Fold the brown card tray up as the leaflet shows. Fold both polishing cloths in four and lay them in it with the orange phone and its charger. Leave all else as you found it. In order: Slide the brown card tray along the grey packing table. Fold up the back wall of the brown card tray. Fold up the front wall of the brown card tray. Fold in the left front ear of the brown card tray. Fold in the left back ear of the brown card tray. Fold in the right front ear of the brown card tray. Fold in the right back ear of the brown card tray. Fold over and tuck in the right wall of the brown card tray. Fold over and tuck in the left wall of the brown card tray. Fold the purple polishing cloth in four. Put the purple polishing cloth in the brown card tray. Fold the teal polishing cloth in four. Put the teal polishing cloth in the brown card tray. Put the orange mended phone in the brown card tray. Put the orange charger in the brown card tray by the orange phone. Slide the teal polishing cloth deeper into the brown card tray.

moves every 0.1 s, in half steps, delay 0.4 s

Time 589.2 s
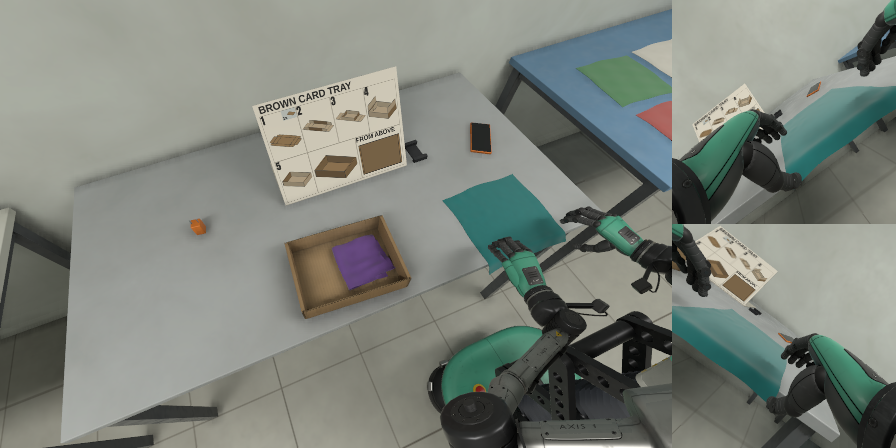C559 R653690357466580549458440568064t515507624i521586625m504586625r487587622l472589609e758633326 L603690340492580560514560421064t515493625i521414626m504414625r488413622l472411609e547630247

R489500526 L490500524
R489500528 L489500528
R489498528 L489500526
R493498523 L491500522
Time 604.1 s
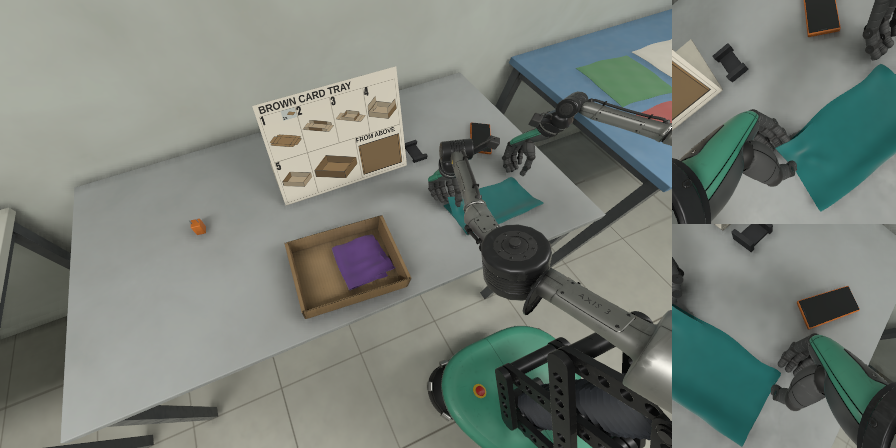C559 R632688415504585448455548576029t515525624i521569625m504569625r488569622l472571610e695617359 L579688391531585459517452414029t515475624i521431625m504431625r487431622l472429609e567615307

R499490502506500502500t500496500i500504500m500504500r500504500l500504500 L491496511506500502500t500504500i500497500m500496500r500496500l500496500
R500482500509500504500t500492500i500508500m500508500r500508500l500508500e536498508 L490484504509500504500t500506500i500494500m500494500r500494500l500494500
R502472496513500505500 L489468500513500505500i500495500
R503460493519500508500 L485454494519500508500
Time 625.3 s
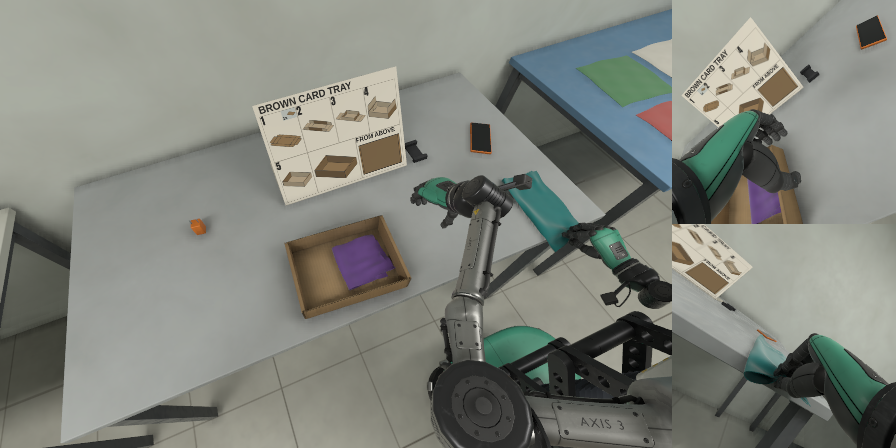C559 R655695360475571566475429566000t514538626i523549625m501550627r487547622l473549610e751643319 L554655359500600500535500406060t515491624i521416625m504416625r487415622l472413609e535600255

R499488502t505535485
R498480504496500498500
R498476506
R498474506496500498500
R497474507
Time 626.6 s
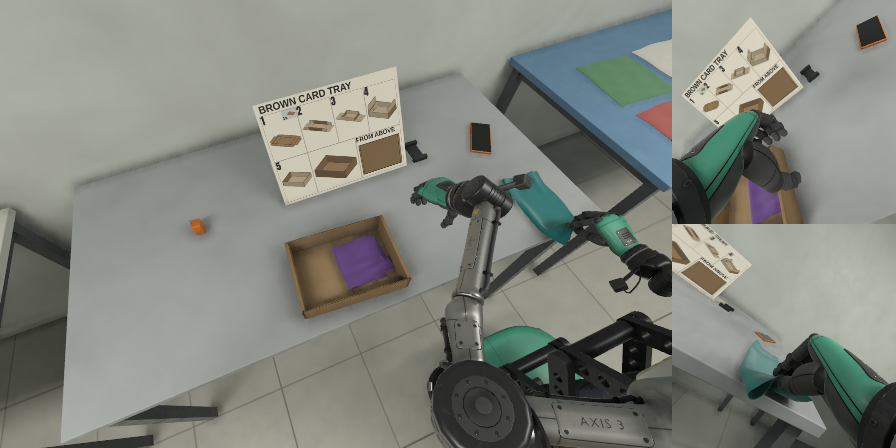C559 R654685364478577560473436572000t513539626i523550625m501550627r487547622l473549610e754639322 L554655359500600500535500406060t515491624i521416625m504416625r487415622l472413609e535600255

R492478525480502492500
R492480525479502494500
R489482526479500494500
R490482529479500494500
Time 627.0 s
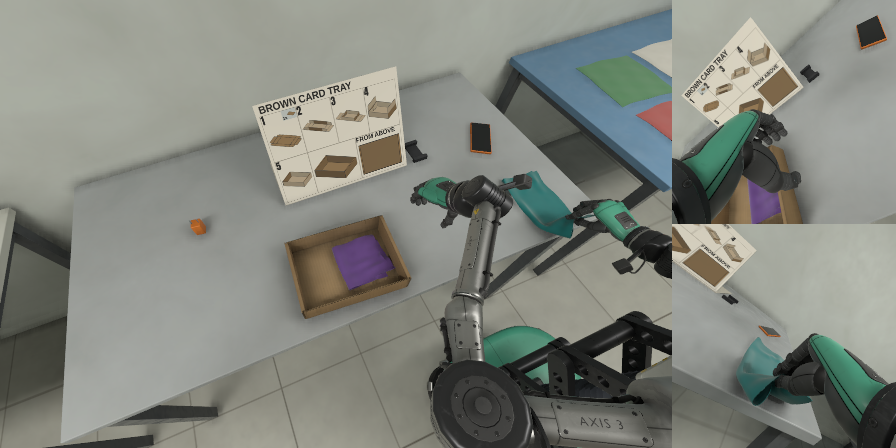C559 R653681368482586548470449580000t513539626i523550625m501550627r487547622l473549610e754636327 L554655359500600500535500406060t515491624i521416625m504416625r487415622l472413609e535600255

R490482530480502492500
R490484530480502492500
R490486530480500492500
R492488531479500494500
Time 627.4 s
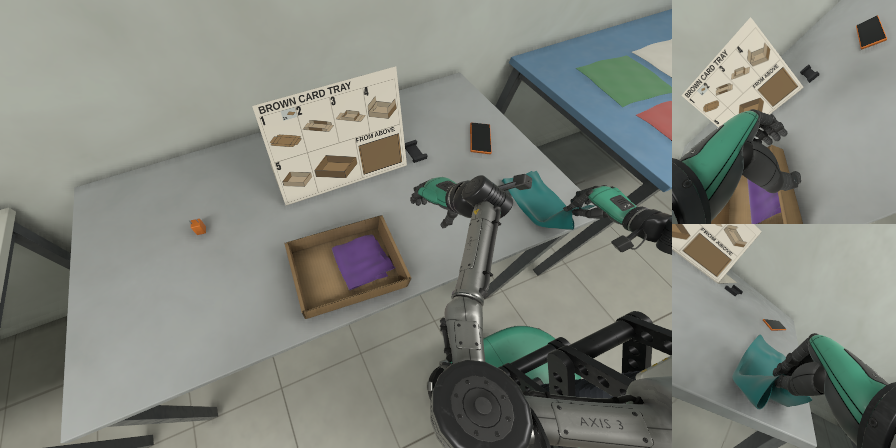C559 R651677373487593535468462587000t513539626i523550625m501550627r487547622l473549610e752635331 L554655359500600500535500406060t515491624i521416625m504416625r487415622l472413609e535600255

R491490533479502494500
R491492533480502492500e473490530
R489492532480502492500
R489492532479500494500
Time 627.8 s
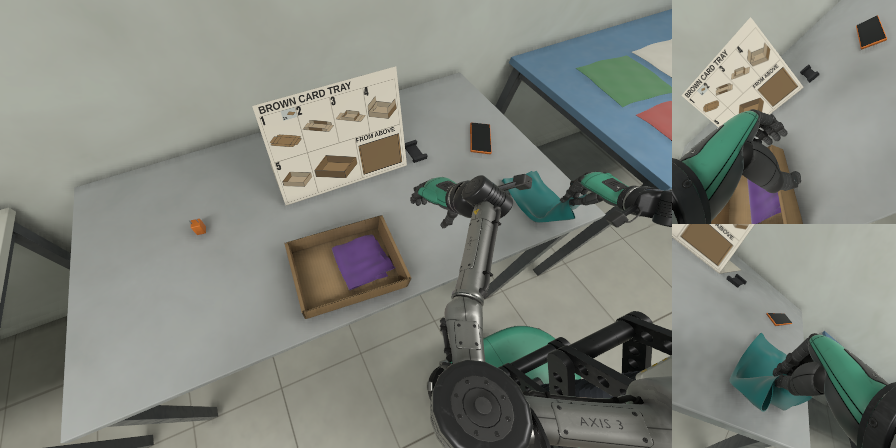C559 R649675379492597521467477592000t513539626i523550625m501550627r487547622l473549610e747634336 L554655359500600500535500406060t515491624i521416625m504416625r487415622l472413609e535600255

R489496532479500494500
R491496533479502494500
R490498530480502492500
R489500532480500492500
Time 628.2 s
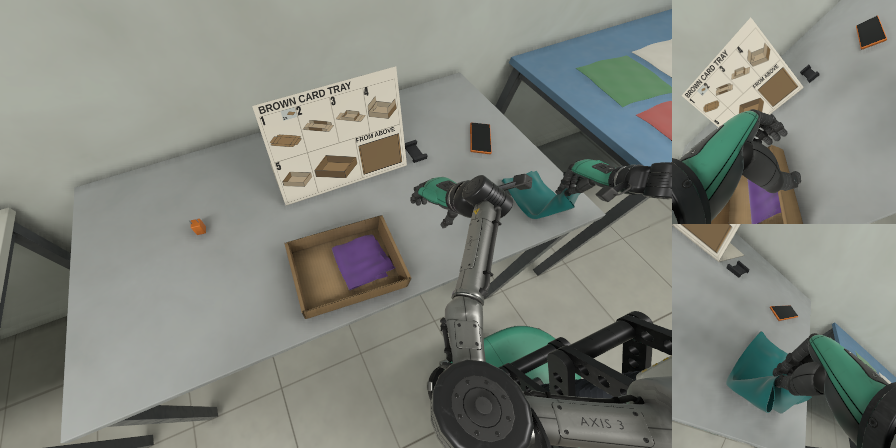C559 R648674385498600507467493594000t513539626i523550625m501550627r487547622l473549610e742632342 L554655359500600500535500406060t515491624i521416625m504416625r487415622l472413609e535600255

R491500527483500495500
R497500514
hold
hold
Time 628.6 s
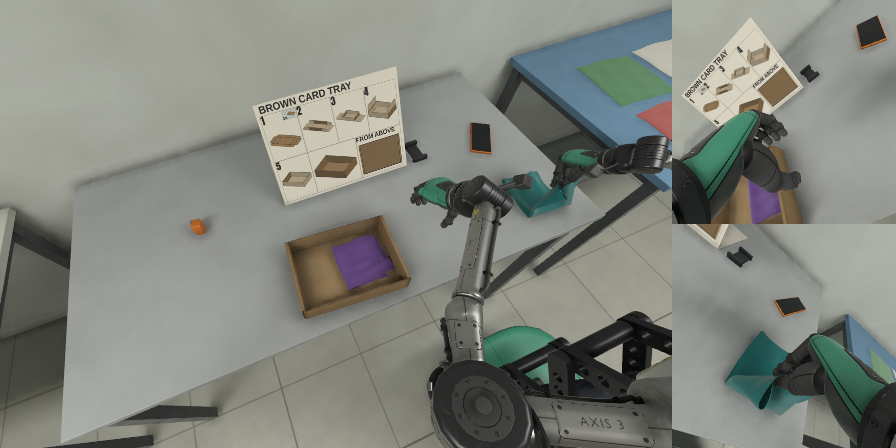C559 R645674392504599490468511594000t513539626i523550625m501550627r487547622l473549610e734631347 L554655359500600500535500406060t515491624i521416625m504416625r487415622l472413609e535600255

hold
hold
R495502511492506494500
R493506523484512491500
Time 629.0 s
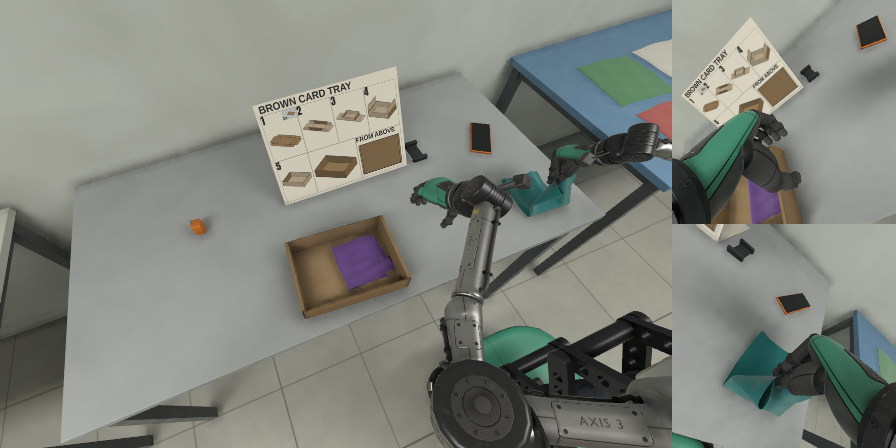C559 R645674393504599488468513594000t513539626i523550625m501550627r487547622l473549610e732631348 L554655359500600500535500406060t515491624i521416625m504416625r487415622l472413609e535600255

R490506530480514490500
R490508529480514490500
R490508529480514490500
R491510527480514490500
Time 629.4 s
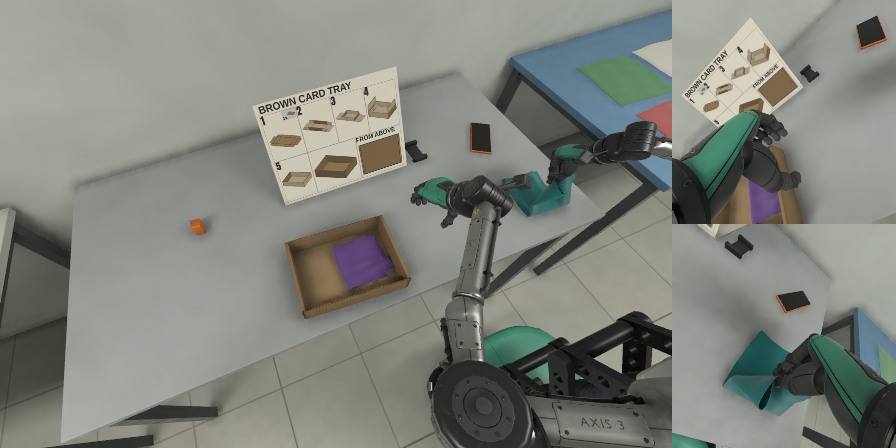C559 R645674395506598482472519594000t513539626i523550625m501550627r487547622l473549610e728631349 L554655359500600500535500406060t515491624i521416625m504416625r487415622l472413609e535600255

R493512523481514488500
R494514521481514488500
R494516521481514488500
R494516521483512489500
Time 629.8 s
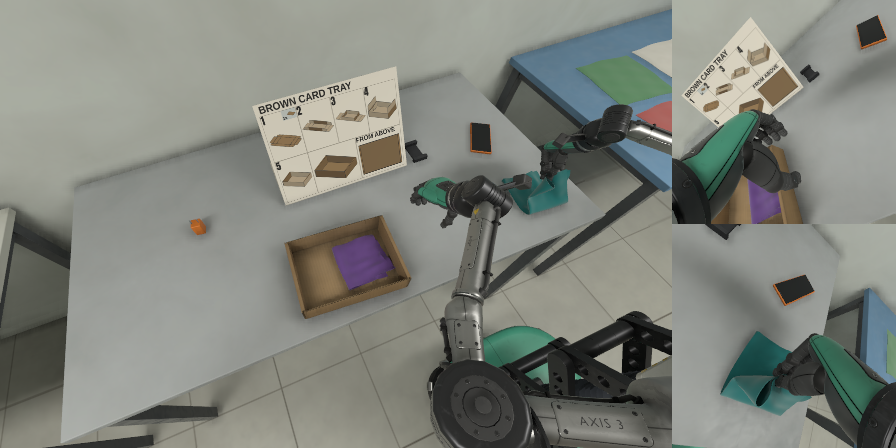C559 R643676400510594467483534593000t513539626i523550625m501550627r487547622l473549610e718630353 L554655359500600500535500406060t515491624i521416625m504416625r487415622l472413609e535600255

R495518517486506492500
R496518516489500495500
R497518514492496499500
R496518509492496499500
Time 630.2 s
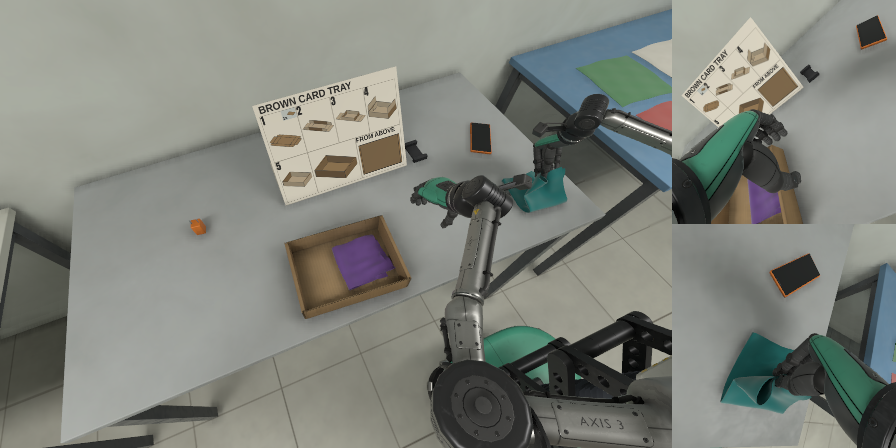C559 R642680404514587454495547588000t513539626i523550625m501550627r487547622l473549610e706627355 L554655359500600500535500406060t515491624i521416625m504416625r487415622l472413609e535600255

R498512506496498500500
hold
hold
hold
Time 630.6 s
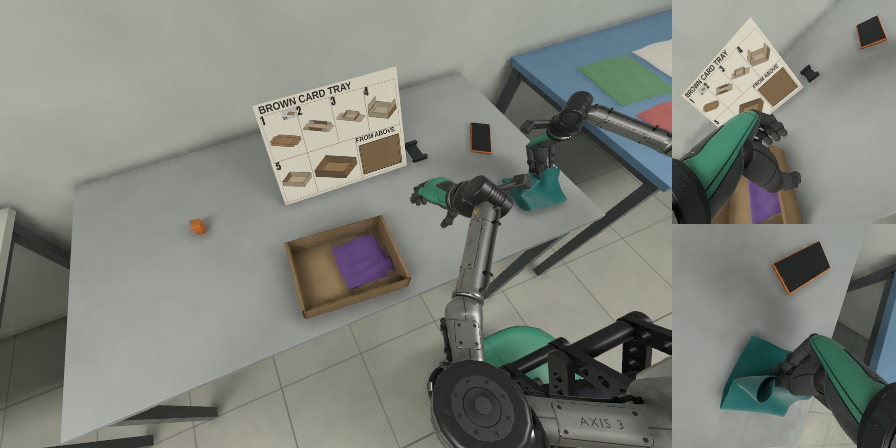C559 R641683406517583447495554584000t513539626i523550625m501550627r487547622l473549610e699624356 L554655359500600500535500406060t515491624i521416625m504416625r487415622l472413609e535600255

hold
hold
R499506502497494503500
R498512506493488506500
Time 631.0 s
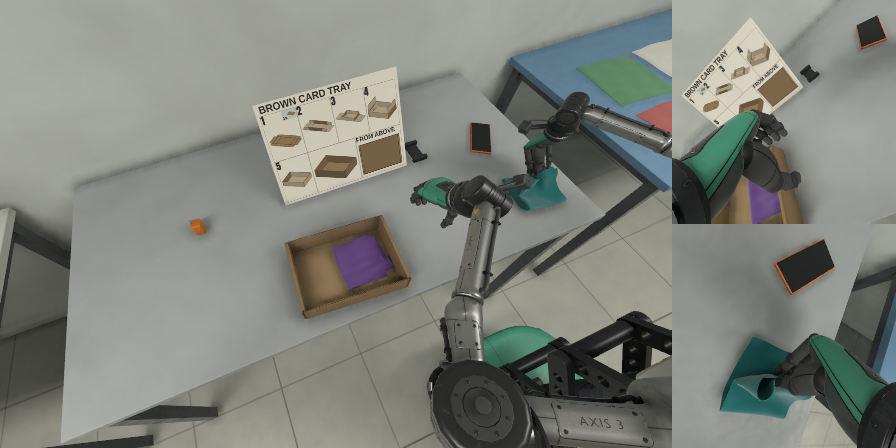C559 R641684406517583447495555584000t513539626i523550625m501550627r487547622l473549610e698624356 L554655359500600500535500406060t515491624i521416625m504416625r487415622l472413609e535600255

R496516509490482509500
R496516509489480511500
R496516509489480511500
R495514507490484509500
R496508505
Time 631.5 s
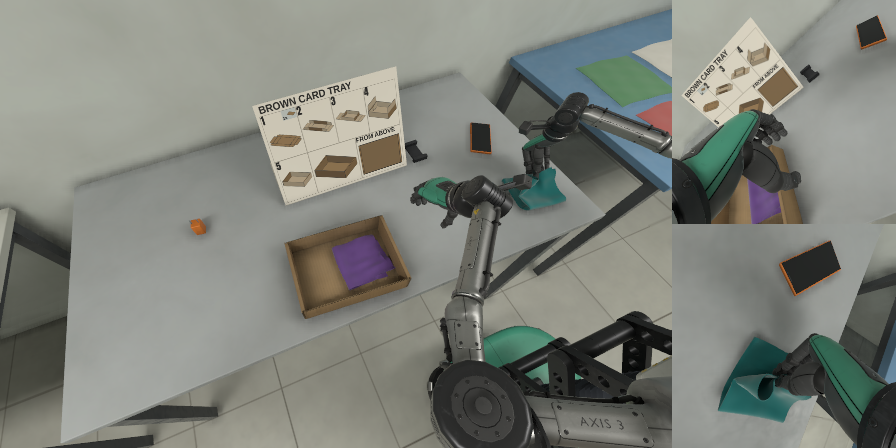C559 R641686407518581445487558581000t513539626i523550625m501550627r487547622l473549610e696623356 L554655359500600500535500406060t515491624i521416625m504416625r487415622l472413609e535600255

R499502502499496502500
R502500501
hold
hold
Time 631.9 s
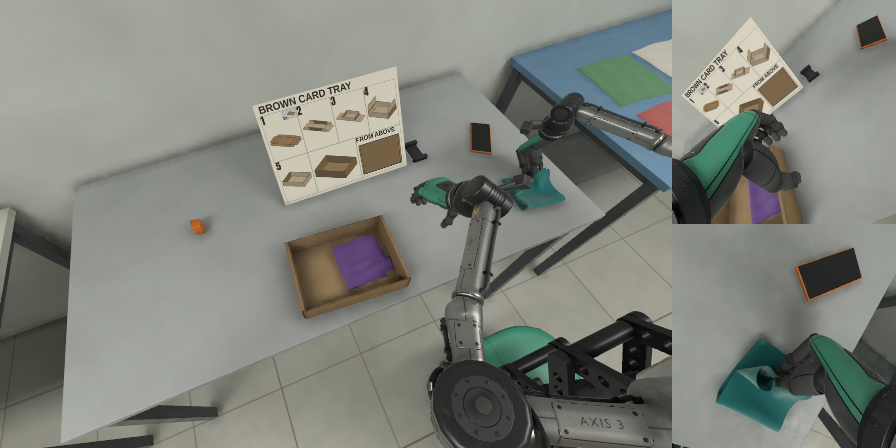C559 R640689409520578441475562574000t513540626i524550625m501550627r487547622l473549610e691621356 L554655359500600500535500406060t515491624i521416625m504416625r487415622l472413609e535600255

R501496498
R502496496t504523490i497491496m503496496r500505500l498505500
R502496494t503502497i498506500m502508499r500511500l497513501
R502496494t502487498i498516500m501515499r499519500l499519500
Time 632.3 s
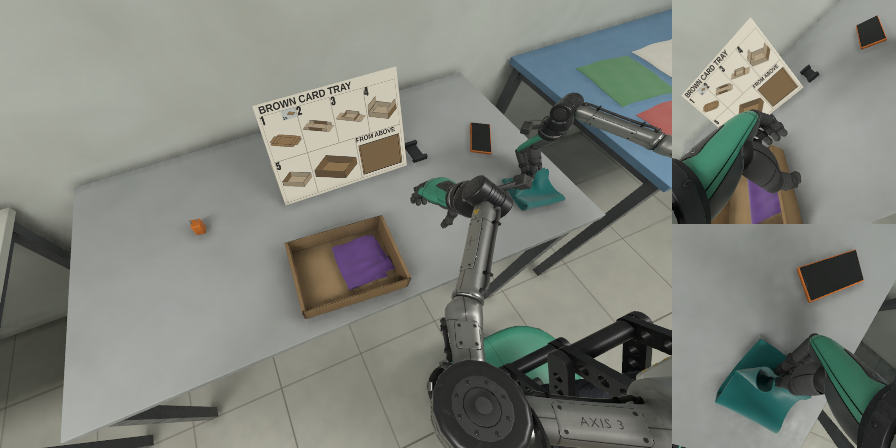C559 R640689409520579442474562574000t513540626i524550625m501550627r487547622l473549610e691621356 L554655359500600500535500406060t515491624i521416625m504416625r487415622l472413609e535600255

R502494494t503484499i499518500m501514499r500514500
R502494494t501483501i499516499m501513500r501510500
R502494494t500493501i499507500m501506500r501505500l501505499
R502496494t500499500i499501500
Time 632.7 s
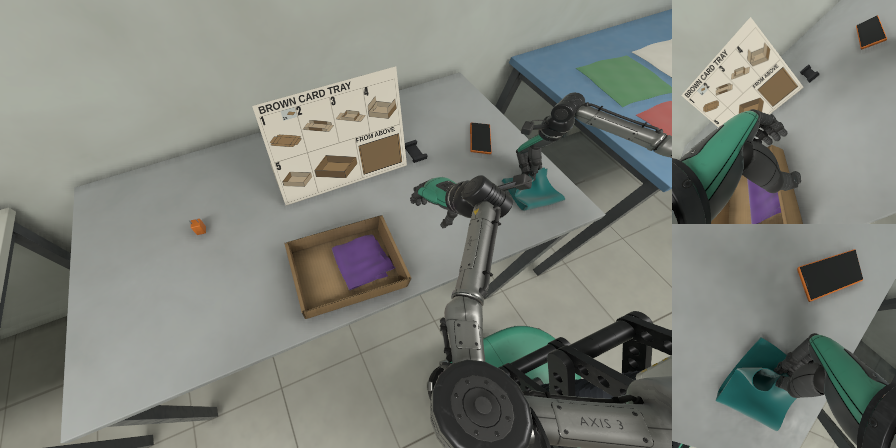C559 R640688408520579442474562574002t514539624i522555626m503557625r487557622l471561610e693622356 L554655359500600500535500406060t515491624i521416625m504416625r487415622l472413609e535600255

R502496494r500502500l501502500
R500496496
R497496503504500502500
R495498511506500502500
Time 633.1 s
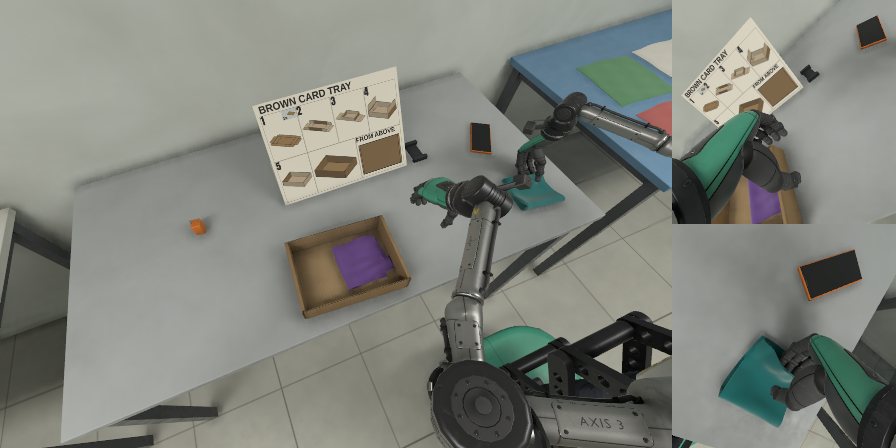C559 R641687407520579442474562575030t515524624i521569626m504569625r488568622l472571609e695623356 L554655359500600500535500406060t515491624i521416625m504416625r487415622l472413609e535600255

R496500516507500503500
R494500515507500503500
R494500515507500503500
R494500515507500503500
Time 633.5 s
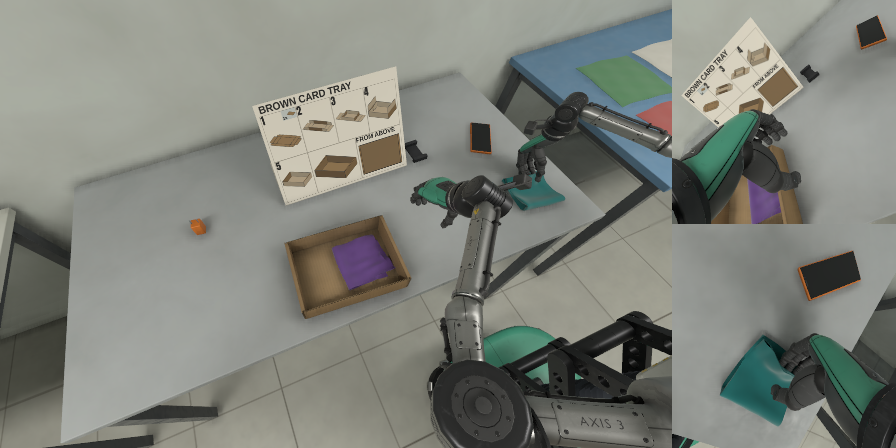C559 R640687408519580443474560576029t515525624i521569626m504569625r488569622l473571609e696623356 L554655359500600500535500406060t515491624i521416625m504416625r487415622l472413609e535600255

R493500517507500503500
R493500517508500501500
R493500517508500501500
R494500515507500503500
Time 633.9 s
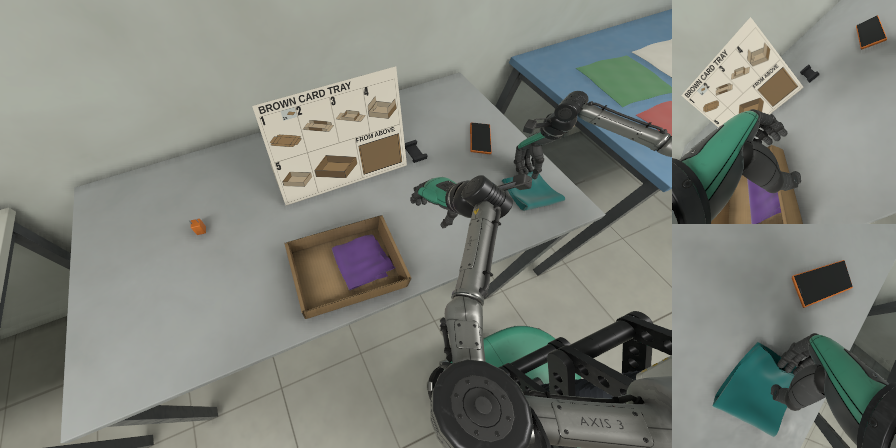C559 R639687411518583447473556579029t515525624i521569626m504569625r488569622l473571609e695623356 L554655359500600500535500406060t515491624i521416625m504416625r487415622l472413609e535600255

R496500509
hold
hold
hold
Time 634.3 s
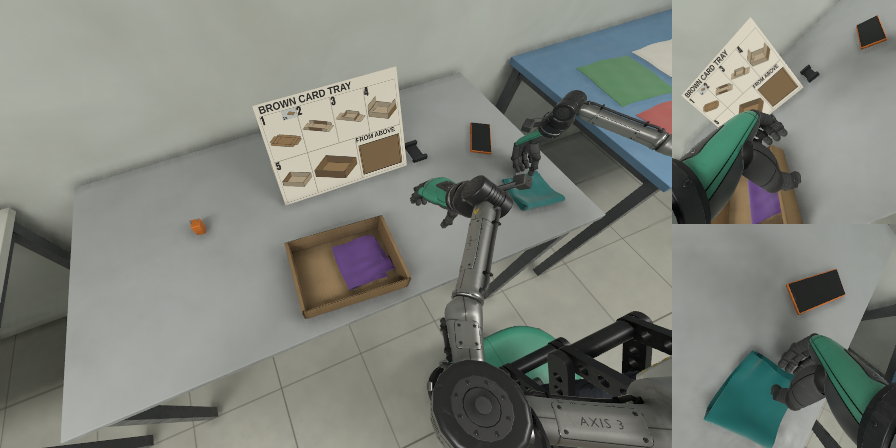C559 R638687414517586452472551581029t515525624i521569626m504569625r488569622l473571609e694622356 L554655359500600500535500406060t515491624i521416625m504416625r487415622l472413609e535600255

R500488500508502501500t500497500i500503500m500503500r500503500l500503500
R500478500516502504500
R503472499519502506500e555514503
R503474497519502508500t500498500i500502500m500502500r500502500l500502500
R506486490519504508500t500495500i500505500m500505500r500505500l500505500
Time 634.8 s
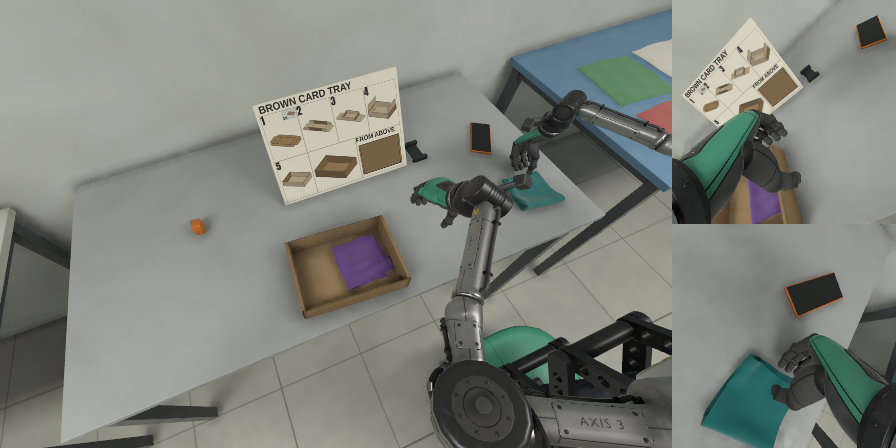C559 R637687415516587453472550582029t515525624i521569626m504569625r488569622l473571609e695622356 L554655359500600500535500406060t515491624i521416625m504416625r487415622l472413609e535600255

R511500479521504506500
R515508469526504506500
R517510464529504508500
R520512463530504510500
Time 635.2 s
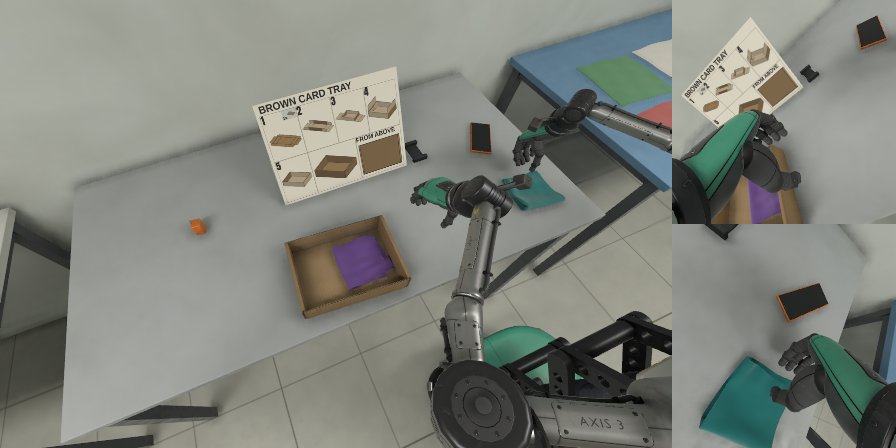C559 R637682415512593465471537588036t515522624i521572626m504572625r488573622l473575610e706626356 L554655359500600500535500406060t515491624i521416625m504416625r487415622l472413609e535600255

R520512463530504510500
R516510466527504509500
R512508470521502506500
R507504483514500503500
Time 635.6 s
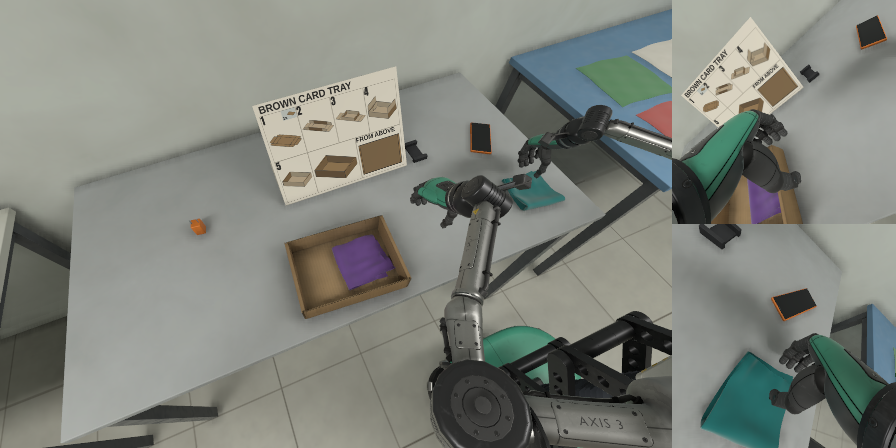C559 R640684410506598483473518595044t515518624i521576626m504576625r488577622l473579610e720632351 L554655359500600500535500406060t515491624i521416625m504416625r487415622l472413609e535600255

hold
hold
hold
R500506500
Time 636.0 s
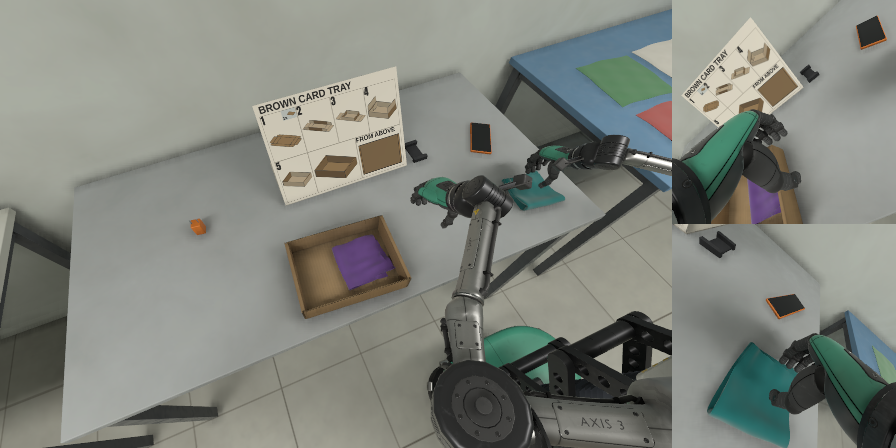C559 R643686404500600501474499597044t515518624i521576626m504576625r488577622l473579610e729635346 L554655359500600500535500406060t515491624i521416625m504416625r487415622l472413609e535600255

R500514500
R501520498
R502522501
R502522501
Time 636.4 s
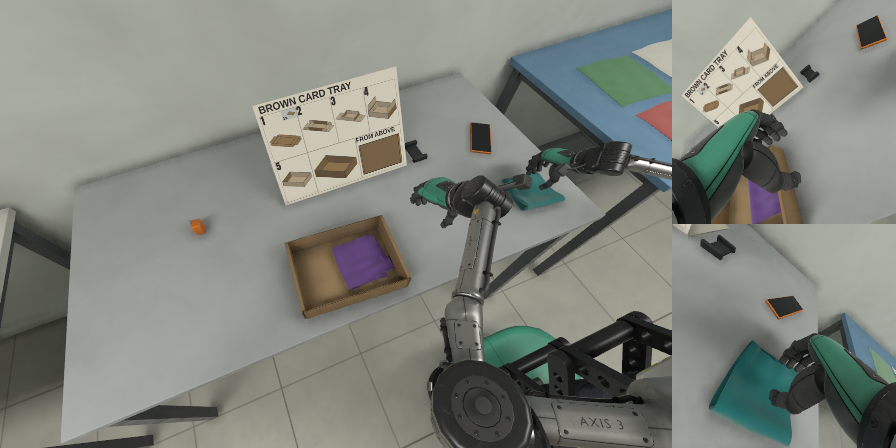C559 R643686404500600502474498597044t515518624i521576626m504576625r488577622l473579610e729635345 L554655359500600500535500406060t515491624i521416625m504416625r487415622l472413609e535600255

R500522500
R500520500
R500516500
R500508500
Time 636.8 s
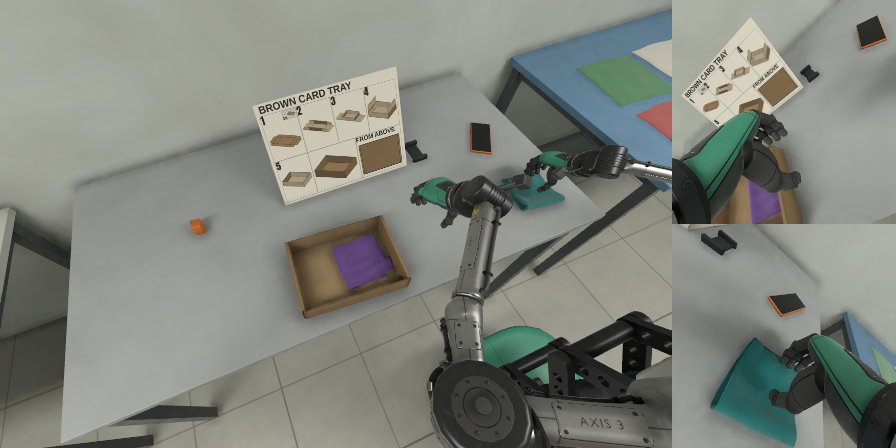C559 R643690404500600502474498597044t515518624i521576626m504576625r488577622l473579610e729637345 L554655359500600500535500406060t515491624i521416625m504416625r487415622l472413609e535600255

R501504498
hold
hold
R503502493i501500500
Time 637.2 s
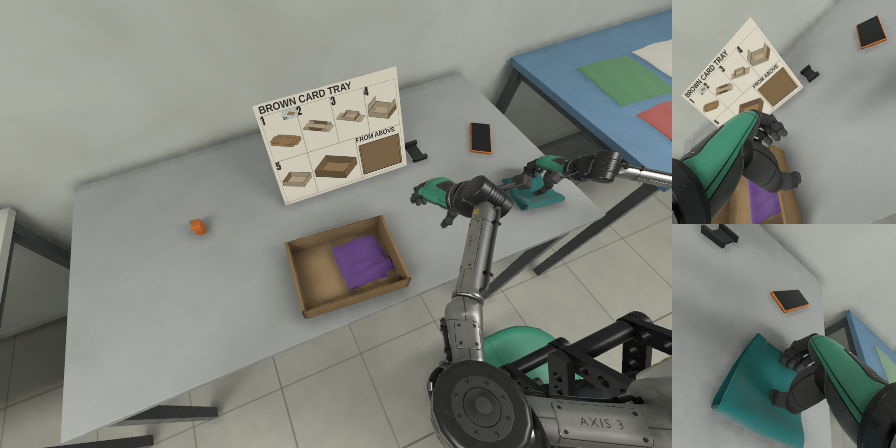C559 R643693404500600502474498597044t515518624i521576626m504576625r488577622l473579610e728637344 L554655359500600500535500406060t515491624i521416625m504416625r487415622l472413609e535600255

R504502484t500499501
R506504479498498499500
R508504475498496499500
R510504471t500499500
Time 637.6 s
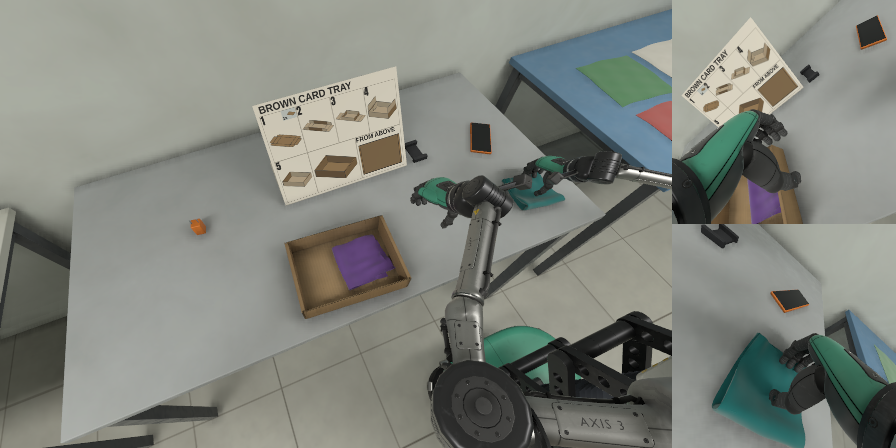C559 R643693404499600502474498597044t515518624i521576626m504576625r488577622l473579610e728638344 L554655359500600500535500406060t515491624i521416625m504416625r487415622l472413609e535600255

R509504467500496500500e522496494
R509504467500496500500
R510504465498496499500t500498500
R511504463498496499500i499499499m499500500
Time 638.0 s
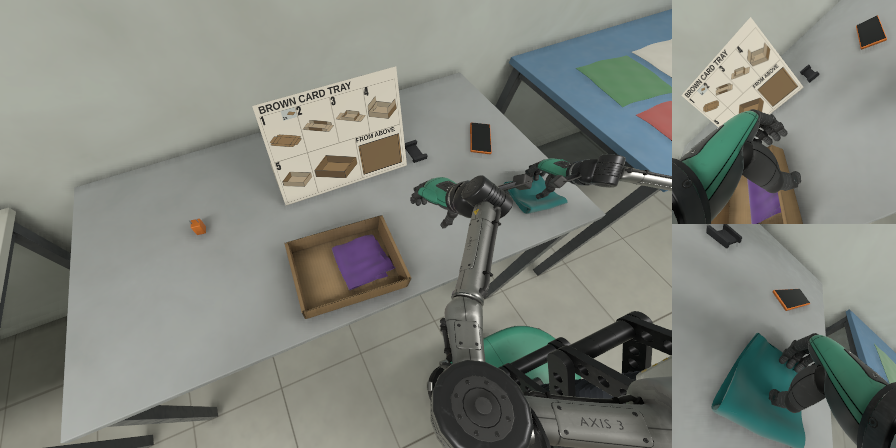C559 R644693399499600502473498596044t515518625i521577626m504576625r488577622l473579609e731638342 L554655359500600500535500406060t515491624i521416625m504416625r487415622l472413609e535600255

R511504463498496499500
R511504463500496500500t500498500
R511504463500494500500
R511504463
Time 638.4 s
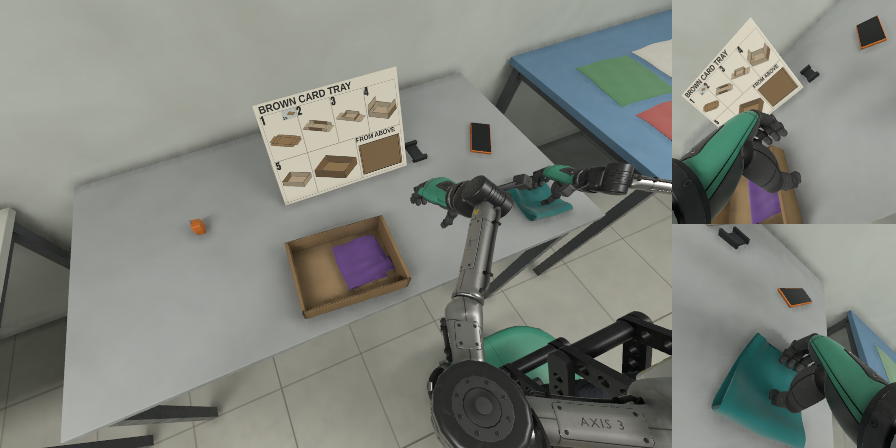C559 R646693393499600502470498595044t515518625i521577626m504576625r488577622l473579610e735637341 L554655359500600500535500406060t515491624i521416625m504416625r487415622l472413609e535600255

R511504463498496499500m501500500
R510504465499496497500i501500501
R509504467
R508504469500496500500i501501501
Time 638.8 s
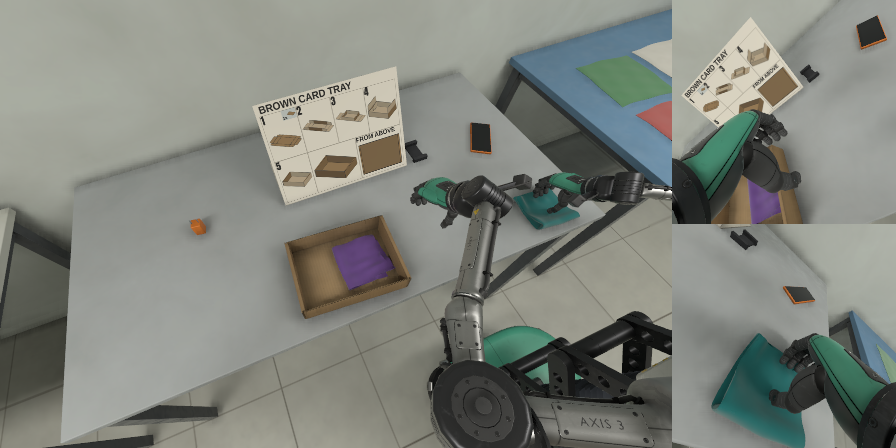C559 R648693386499600502467498594044t515517624i521576625m503576625r488577622l473579610e739637338 L554655359500600500535500406060t515491624i521416625m504416625r487415622l472413609e535600255

R510504471t500498500
R508504475498496499500
R506504479
R505504487i499500500
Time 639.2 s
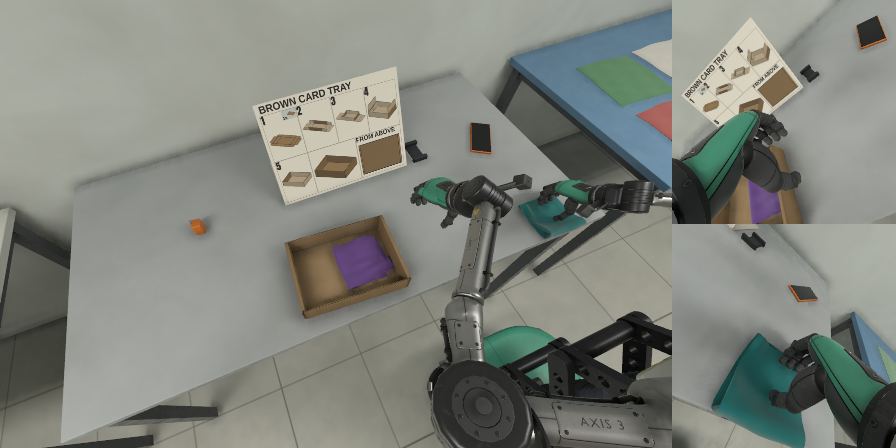C559 R649693379499600502465498594044t515517624i521576626m504577625r488577622l473579610e742637336 L554655359500600500535500406060t515491624i521416625m504416625r487415622l472413609e535600255

hold
hold
hold
R501494498500500500500
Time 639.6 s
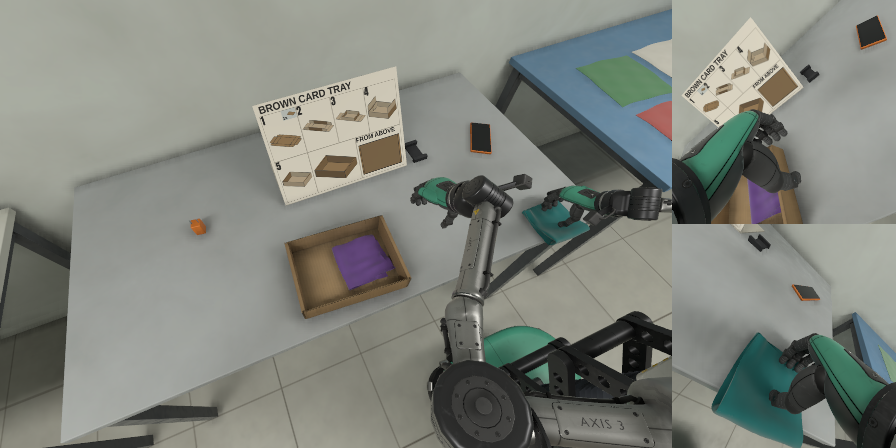C559 R650693375499600502463498593045t515517624i521577626m504577625r488577622l473579610e744637335 L554655359500600500535500406060t515491624i521416625m504416625r487415622l472413609e535600255

R501482498502500501500
R500470500e505488509
R499464502504500502500t500501500e506486511
R499466502
R502472501504500502500t500498500i500503500m500503500r500503500l500503500
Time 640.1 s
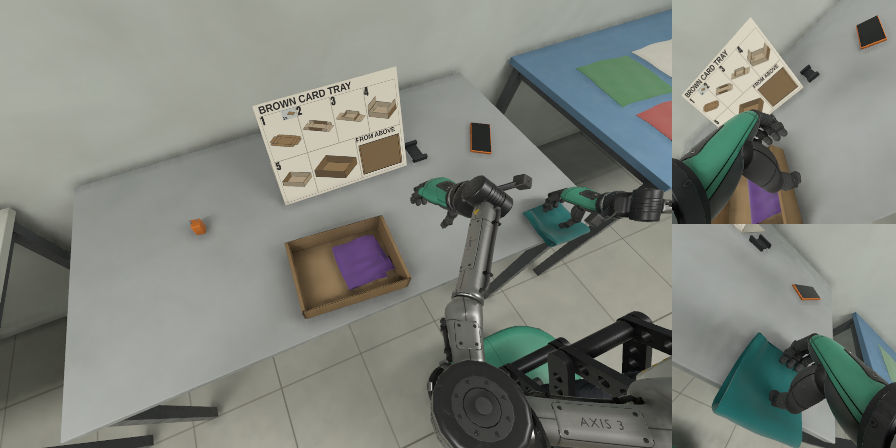C559 R651692375499600502463498593046t515516624i521577626m504576625r488577622l473579610e745637335 L554655359500600500535500406060t515491624i521416625m504416625r487415622l472413609e535600255

R502482494508500501500t500492500i500509500m500509500r500509500l500509500
R504492484514500503500t500487500i500513500m500513500r500514500l500510500
R509498473519500508500l501507499
R513498469522500509500m500506500l500504499
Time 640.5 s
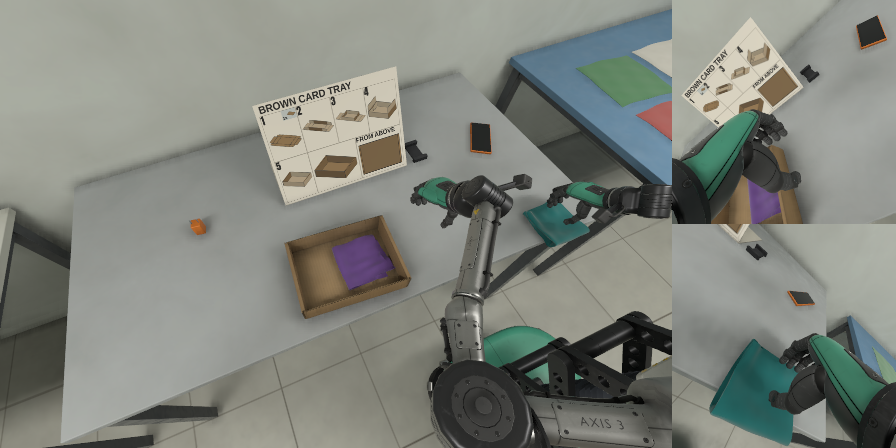C559 R651686375498600504463495593045t515516624i521577626m504576625r488577622l473579610e746634337 L554655359500600500535500406060t515491624i521416625m504416625r487415622l472413609e535600255

R514496467524500510500l500504499
R513496464526500511500
R513498464528502511500
R511498461528502511500
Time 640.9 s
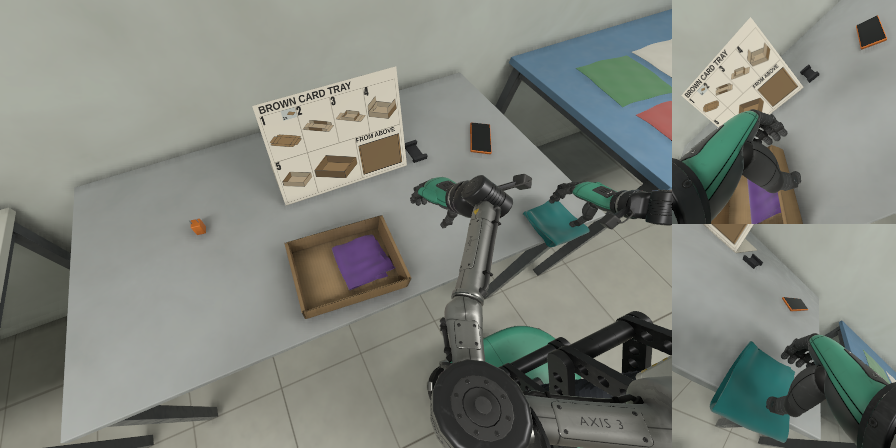C559 R652684371494598517464482591071t515504624i521590626m504590625r488591622l473590609e750634333 L554655359500600500535500406060t515491624i521416625m504416625r487415622l472413609e535600255

R512498466526500511500
R511498468523500507500
R510500471521500506500
R507504477519500508500
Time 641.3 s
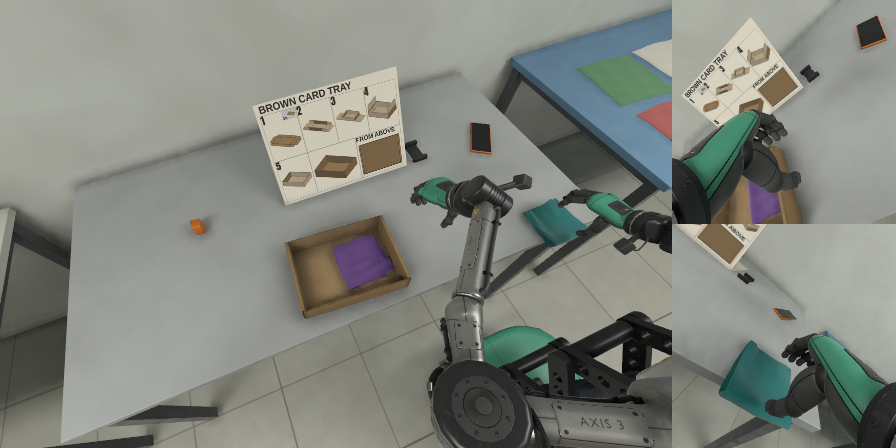C559 R654683365487594533466465587072t515503624i521590626m504590625r488591622l473592608e754635326 L554655359500600500535500406060t515491624i521416625m504416625r487415622l472413609e535600255

R506528485522500509500
R505552493526502511500e488522482
R502568494528500511500
R501564498528500511500
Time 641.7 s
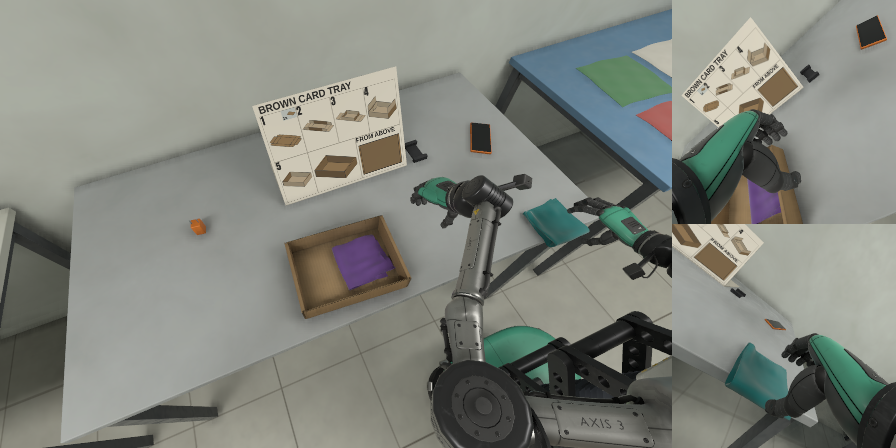C559 R656682360482586547469449580072t515503624i521590626m504590625r488591622l473592608e757636322 L554655359500600500535500406060t515491624i521416625m504416625r487415622l472413609e535600255

R497542507519500508500
R492516519
R489500528
R488498530
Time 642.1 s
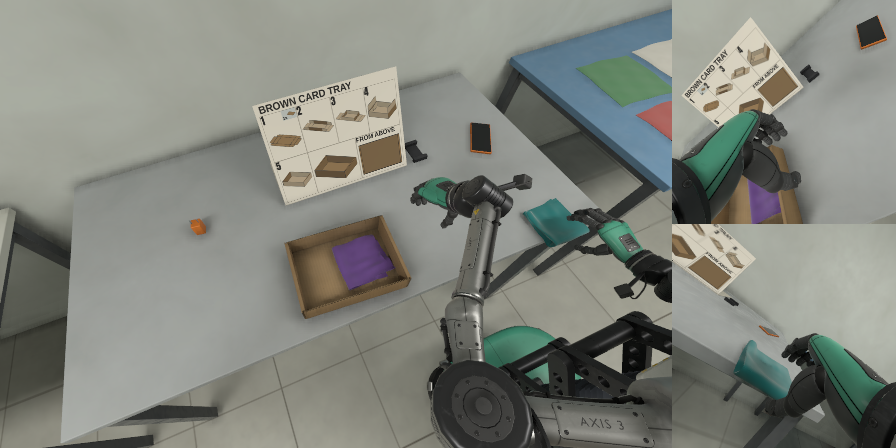C559 R656692359476575562473434570072t515503624i521590626m504590625r488591622l473592608e753642318 L554655359500600500535500406060t515491624i521416625m504416625r487415622l472413609e535600255

R490498530
R491498527
R496500516
hold
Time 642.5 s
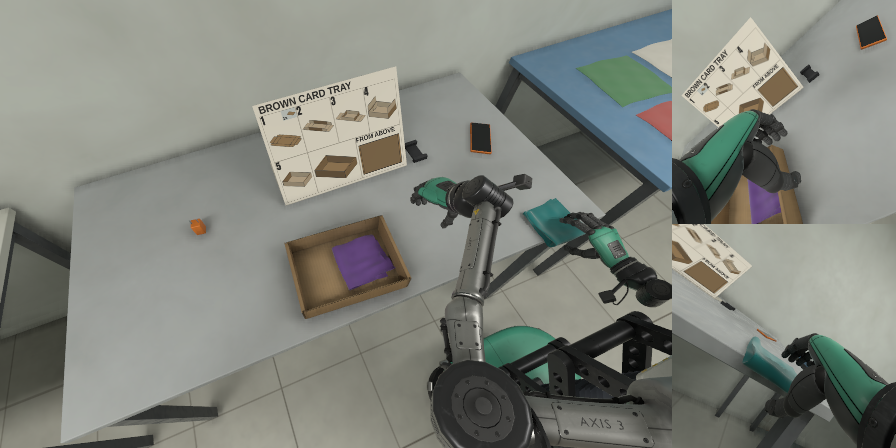C559 R655696363475571566475429566072t515503624i521590626m504590625r488591622l473592608e751643318 L554655359500600500535500406060t515491624i521416625m504416625r487415622l472413609e535600255

hold
hold
R501496498t500506500i500496500m500494500r500495500l500494501
R502496496t500512500i500490500m500489500r500489500l500489501
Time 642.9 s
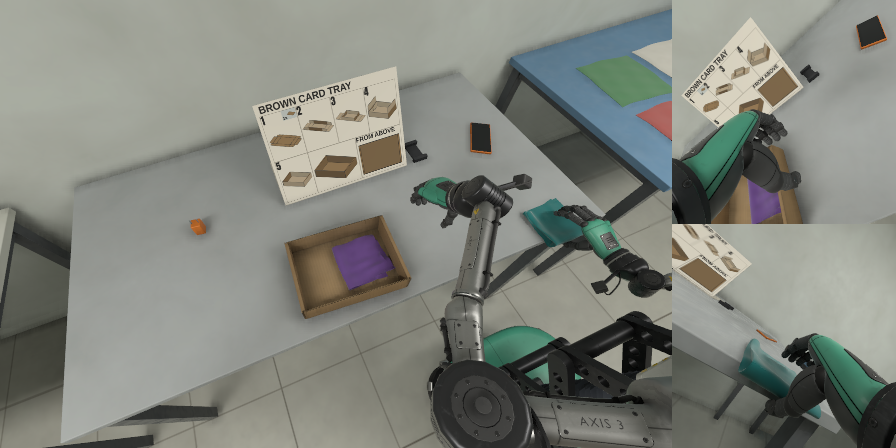C559 R653696367475571566475429566072t515503624i521590626m504590625r488591622l473592608e750644319 L554655359500600500535500406060t515491624i521416625m504416625r487415622l472413609e535600255

R502496494i500490500m500489500r500489500l500496500
R502496494t500503500i501500500m500499500r500495500l499498499
R502494494t501510499i500496499m500498499r500495500l499497499
R502494494t500502500i500497500m500498500r500499500l500497500
R502494494t500505500i500495500m500496500r500495500l500495500
